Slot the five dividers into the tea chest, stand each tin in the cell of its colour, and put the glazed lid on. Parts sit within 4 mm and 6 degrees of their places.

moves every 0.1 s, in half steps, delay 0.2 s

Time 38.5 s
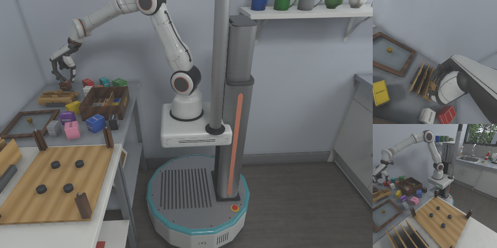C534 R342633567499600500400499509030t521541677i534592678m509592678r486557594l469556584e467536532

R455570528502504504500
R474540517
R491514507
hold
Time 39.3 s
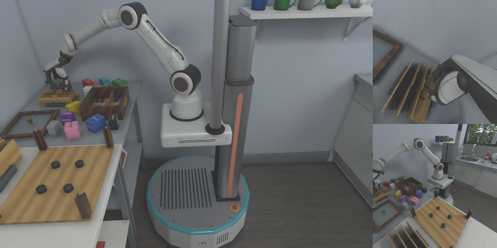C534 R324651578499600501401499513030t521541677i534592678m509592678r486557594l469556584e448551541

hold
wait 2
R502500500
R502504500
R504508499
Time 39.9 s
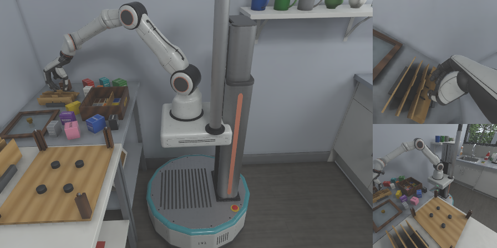C534 R324651578499600501401499513030t521541677i534592678m509592678r486557594l469556584e448550540

R504506499
R502504500
R502502500
R502502500
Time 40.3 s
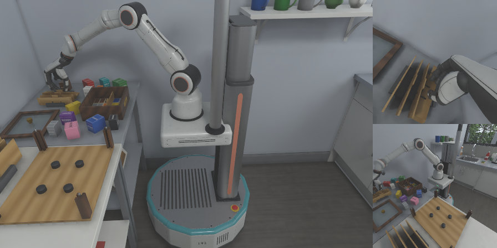C534 R325653578499600501401499513030t521541677i534592678m509592678r486557594l469556584e448551540

hold
R502502500
R504502501500496500500
R506502503500492500500
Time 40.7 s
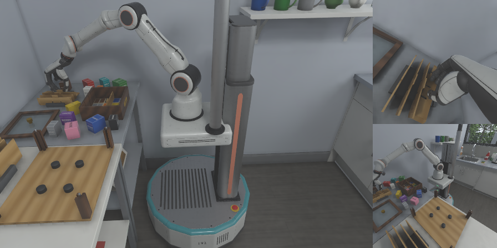C534 R325653578499600501401499513030t521541677i534592678m509592678r486557594l469556584e448551541

R509502507500486500500
R511502509500482500500
R514504512500478500500
R514504512500476500500
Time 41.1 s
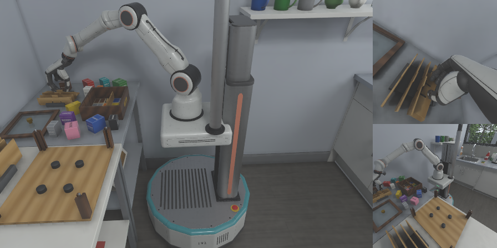C534 R326654579499600501400499507029t522541676i534592678m509592678r486557594l469556584e448551542

R514502512500476500500
R514502512498476500500
R514502512498480500500t499498501
R511502509500484500500i499500500
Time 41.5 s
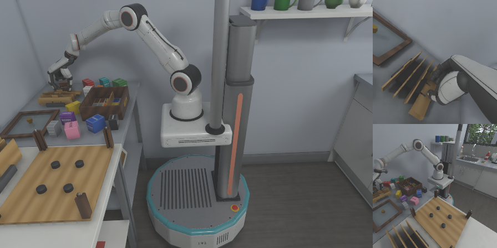C534 R328654581499600502401499490029t522542676i534592678m509592678r486557594l469556584e448553545

R509502505500488500500t498497501
R506504503498492500500
hold
R504504499t499497500i501500500
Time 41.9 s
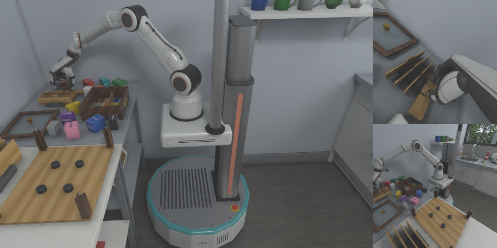C534 R330654583499600501403499477029t522542677i533592678m509592678r486557594l469556584e447555548

hold
hold
R502494500500502500500t499496501
R504482499500506500500t499493501i500502500m500503500
R506464497500518502500t500490500i500508500m500508500
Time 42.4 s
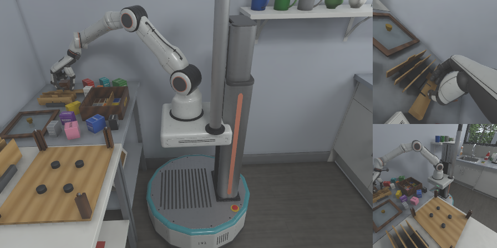C534 R330654583499600501403499475029t521542676i534592678m509592678r486557594l469556584e447555549

R510452499502532500500t501491500i500511500m500511500
R512458498502542500500
R514472498502546500500t501498500
R512484498502546500500
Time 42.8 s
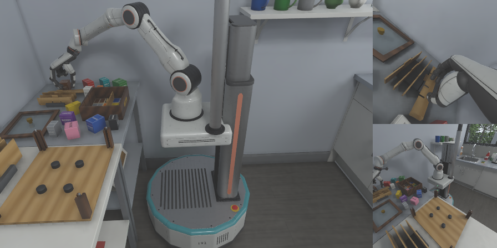C534 R331648584499600501401499489047t520531677i534599678m509599678r486557594l469556584e451550546

R510490499502544500500
R512496498502542498500
R512498498502540498500
R510498501502540500500
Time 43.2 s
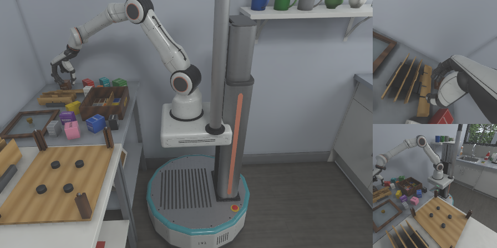C534 R333644584499600501403499523053t521530677i534604678m509603678r486557594l469556584e456544539

R510498501502540500500
R512502500502542498500
R514506498502548498500
R514508500502552498500
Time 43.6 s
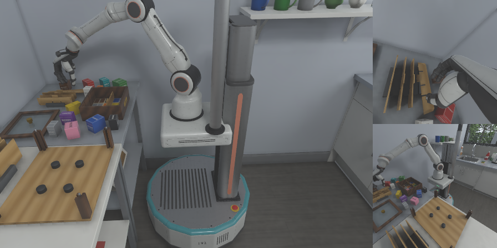C534 R336644584499600501414499552053t521530677i534604678m509603678r486557594l469556584e457542535

R514516500502558498500
R516526502502568498500
R516530502502568498500
R516530502502562498500
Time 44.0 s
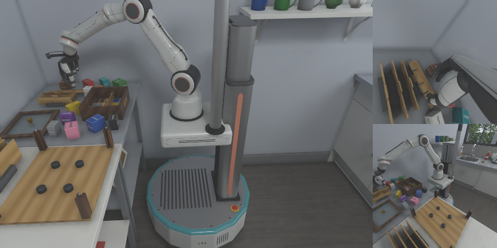C534 R338645584500600500436500577053t521530677i534604678m509603678r486557594l469556584e455543532

R512524500502546498500
R508516501502530498500
R506508501502516498500
hold
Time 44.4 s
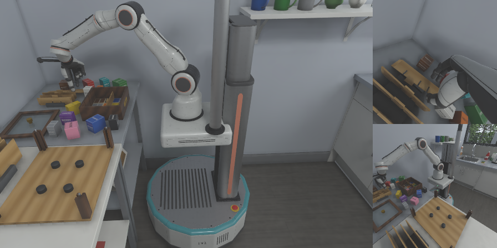C534 R341652584500600500482500598053t521530677i534604678m509603678r486557594l469556584e447549530

hold
hold
R502498500498500498500
R504498501
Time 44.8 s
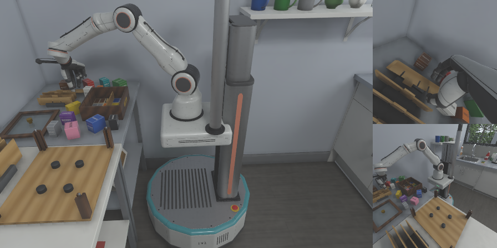C534 R342653584501600501489499599053t521530677i534604678m509603678r486557594l469556584e445551530

R504498501498498500500
hold
R502500500
R502504500
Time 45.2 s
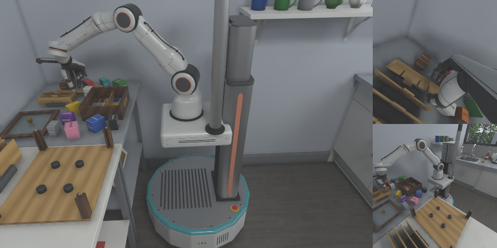C534 R342653584501600499488501599053t521530677i534604678m509603678r486557594l469556584e445551531

R502508500
R502510500
R502510500
R502510500
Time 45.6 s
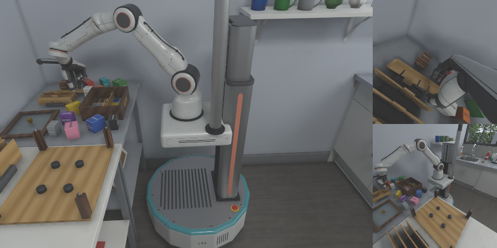C534 R342655584501600499488501599053t521530677i534604678m509603678r486557594l469556584e445551531

R502510500
R502508500
R502504500
hold
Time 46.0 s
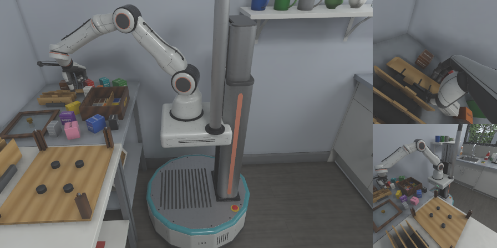C534 R342657584501600499488501599053t521530677i534604678m509603678r486557594l469556584e444552531

hold
Rt500506500i500495500m500495500
Rt500507500i500494500m500494500
Ri500494500m500494500
Rt500504499i499498499m500498499r500500499l501500500
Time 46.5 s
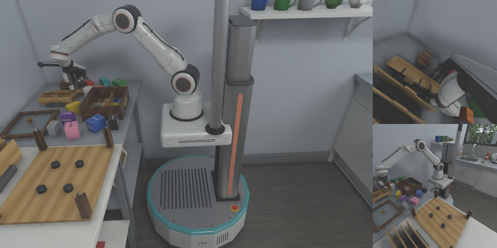C534 R342658584501600499488501599052t521530677i534603678m509603678r486557594l469556584e444552531

Rt500505499i499498499m500498499r500500496l501501497
Rl501501496
Rt500505499i500497500m500497499r500500496
Rr500500496l500501497
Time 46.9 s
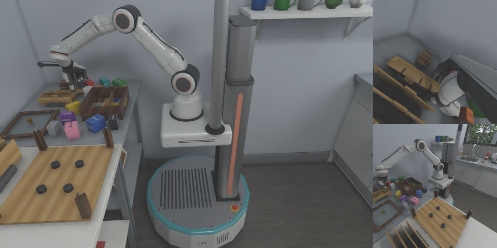C534 R342658584501600499488501599041t521536677i533598678m509598678r486557593l470556583e444552531

Rr500501496l500501497
R502496500r500501496l500501497
R502484500
R502466500r500502498l501500498
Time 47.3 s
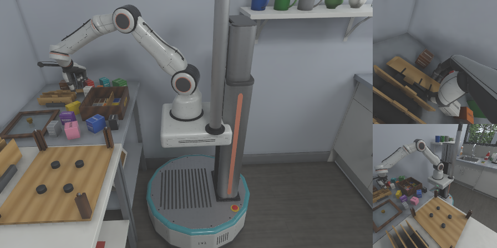C534 R342658584501600499488501599041t521536677i534598678m509598678r486557587l469557579e444552531

R504440499
R512426497
R531426492500502500500t500503500i500498500r500501499
R555442487m500499500
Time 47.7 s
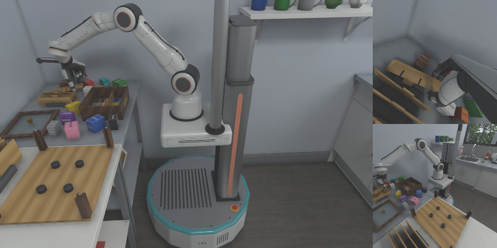C534 R343651584501600499488501599036t521539676i534596678m509596677r486559584l470558576e446550531

R580464482500502498500t500496501i500501500m500501501r500499506l500499505
R602484477500504498500
R584496479r500499504l500499505
R541500491r500500503
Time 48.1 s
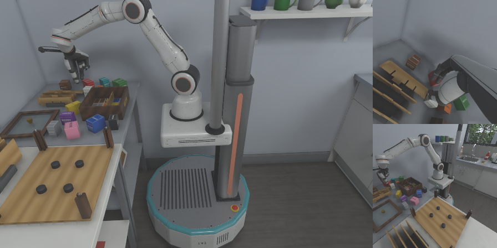C534 R353639582501600499489501599033t522541676i534595678m509595677r486559585l470557577e458541528

Rr500500503l500500502
Rl501500502
R492500501500500502500t500495500i500505500m500505500r500499502
R474504503500502502500t500492500i500507500m500508500l501499501
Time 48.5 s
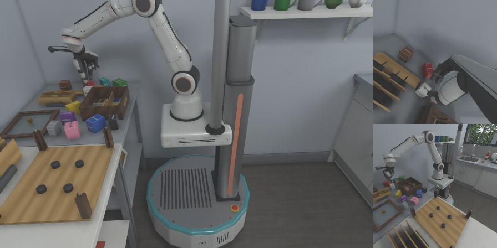C534 R364638579501600500490500600038t521537677i533596678m509596678r486558591l469556582e466536526

R447520509500504500500l500499501
R415544517502506498500i500503500m500503500
R409558517502508500500t500499500
R429552513500506502500
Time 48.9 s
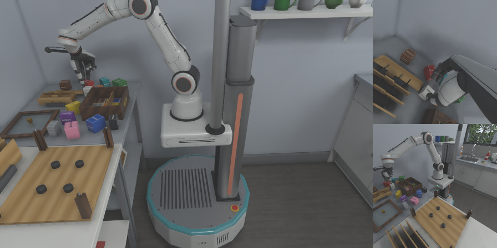C534 R358640580500600499492501600052t521530677i534602678m509603678r486557593l470556584e460539527

R459532507500504502500
R486512504
hold
hold
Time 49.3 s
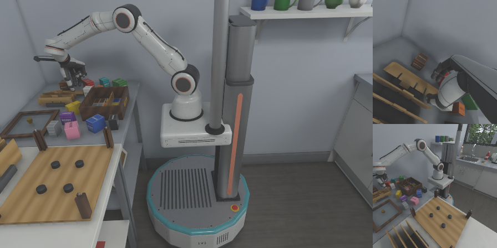C534 R343651583502600500497500600053t521529677i534603678m509604678r486557593l469555584e444552530

hold
hold
R502508498
R501518496
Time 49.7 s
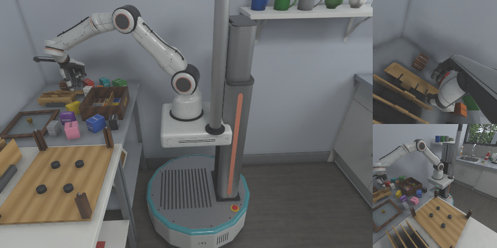C534 R342651583501600500497500600053t521529677i534603678m509604678r486557593l469555584e443552530

R501518496
R500510500
R501502506500498502500
R500500512500494502500
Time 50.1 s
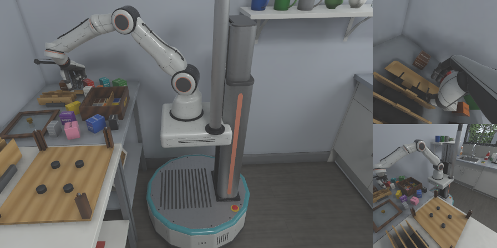C534 R342654583501600500497500600053t521529677i534603678m509604678r486557593l469555584e443553530

R500498516500488500500
R498498516500484500500
R496496517500482500500
R496496517500482502500
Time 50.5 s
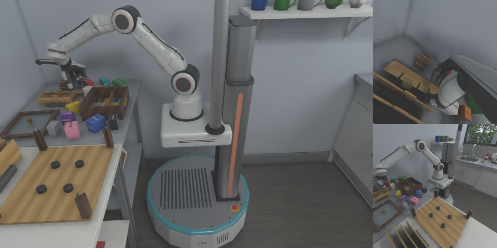C534 R342655585501600500492500600053t521529677i534603678m509604678r486557593l469555584e443553531

R496496515500484502500
R497498510500488502500
R499500504500494500500
R500498500502498498500
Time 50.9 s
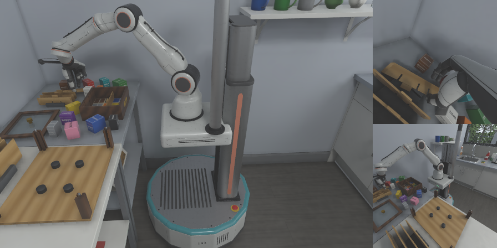C534 R341655588501600500480500598053t521529677i534603678m509604678r486557593l469555584e445551533

R495496491504498487500
R490496481505498477500
R492498483504500483500
R497498492
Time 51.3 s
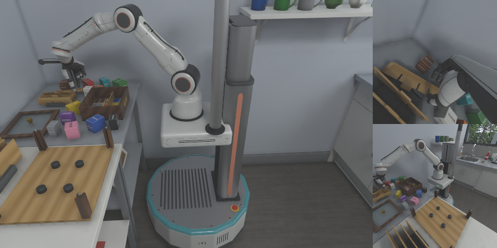C534 R340655589505600501475500597053t521529677i534603678m509604678r486557593l469555584e444553533

hold
R502496500500500500500
R502498500
hold
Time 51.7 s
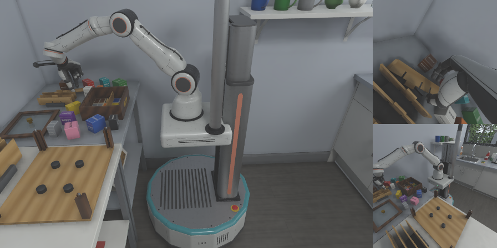C534 R339655587512599503476500597053t521529677i534603678m509604678r486557593l469555584e440556532

hold
R499500496500494500500
R499504494500488500500
R499506494
R502510498
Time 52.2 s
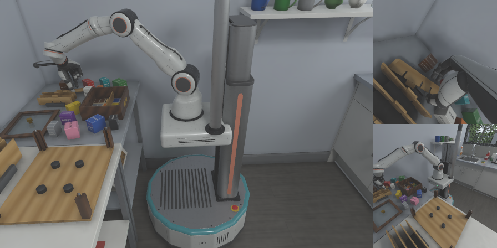C534 R339655586513599503474500597053t521529677i534603678m509604678r486557593l469555584e440556532

R502510500
R502506500
hold
hold
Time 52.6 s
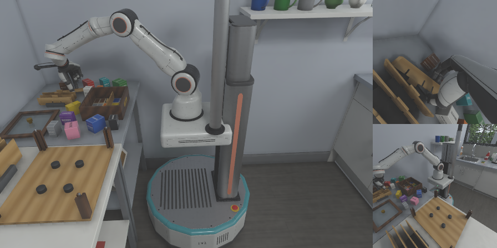C534 R339657586513599504471500596053t521529677i534603678m509604678r486557593l469555584e440556532

Rt500505500i500496500m500495500
Rt500506500
Rt500506500i500495500m500495500
Rt500505500i500495500m500495500
Rt500504500
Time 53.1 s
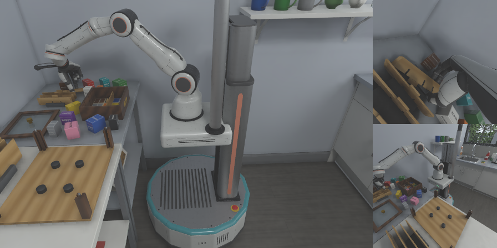C534 R338657586513599504471500596046t521533677i534600678m509600678r486557593l469555584e440556532

Rt500503499i500500499m500499499
Rt500507498i500499499m500499499r500500497l501501498
Rt501510497i499497499m500497498r500500496l501501496
Rr500500496
Rt500508499i499495500m500495499r500500496l501501496
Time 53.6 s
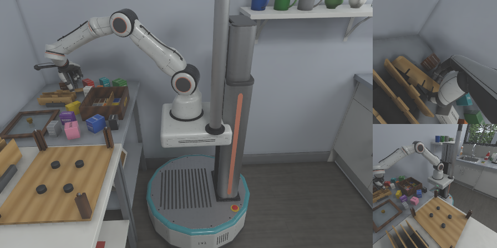C534 R338657586513599504471500596041t521536677i534598677m509598678r486557593l470556584e440556532

Ri500495499r500500496l501501497
Rr499500496l501501497
Rr499501496l500501497
R502496500
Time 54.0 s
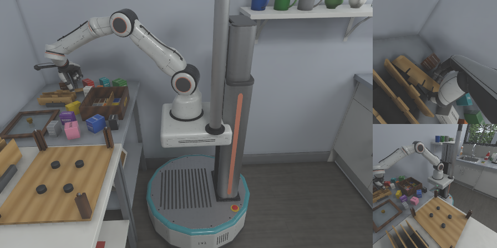C534 R338657586513599504471500596040t522537676i533598678m509597678r486557587l470557579e440556532

R502494500r500501496l500501497
R502488500
R502480500r500501497l500501497
R502476500
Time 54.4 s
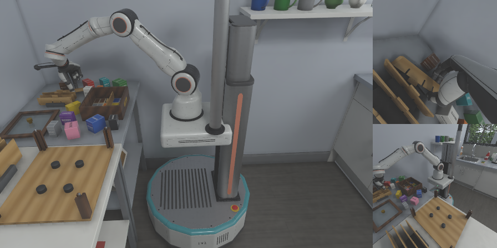C534 R339657586513599504471500596040t521536677i534597678m509597678r486558584l470558576e440556532

R502480500r499502499
R502488500
R500492500t501509498r499502499
hold
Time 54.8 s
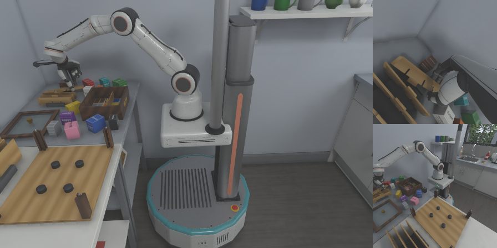C534 R339653586512599504471500596040t521536677i534597678m509597678r486559580l469559572e441555531

R502498500
hold
hold
R502486500
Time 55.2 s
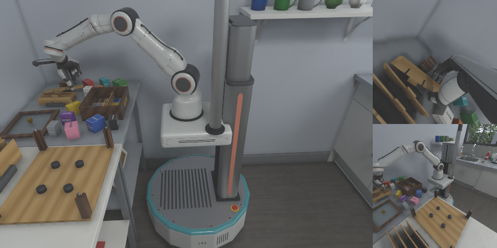C534 R338652586513599504471500596039t522537677i534597678m509597678r485560580l469559572e441555531

R502470500
R504448499
R512434497
R529440492500502500500
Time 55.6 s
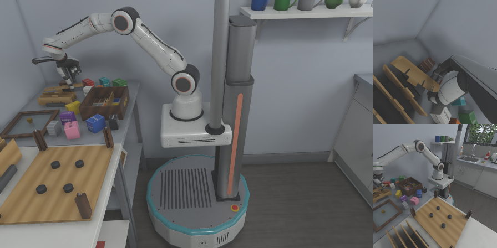C534 R338650586513599504471500596039t522537677i534597678m509597678r485560580l469559572e442554531

R551458488500504500500
R578480480500508500500
R600492475500510500500
R615498471500512500500
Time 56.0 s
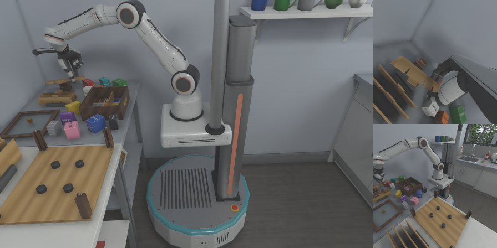C534 R346637584512599504473500596039t522537677i534598678m509597678r485560580l469559572e449547530

R623500470500512500500
R629500470500512500500
R627500470498514498500
R625500470498514498500
